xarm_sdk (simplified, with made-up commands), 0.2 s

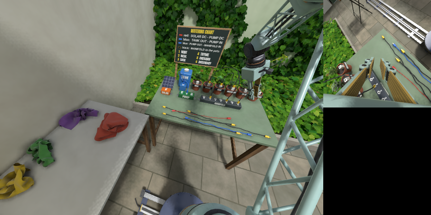R 835 -208 276, 1 -45 -89, -67 66 -35, 26. Base. Camera 56 235 782, 65 22 -73, 31 -95 0
arm.set_servo_cartesian([835.3, -208.2, 275.7, -158.7, -17.1, -141.3])
arm.set_gripper_position(124)
base.move(0.0, 0.0, 0.0)

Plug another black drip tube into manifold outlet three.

arm.set_servo_cartesian([809.4, -225.2, 252.7, -161.0, -24.3, -134.0])
base.move(0.0, -0.2, 0.0)
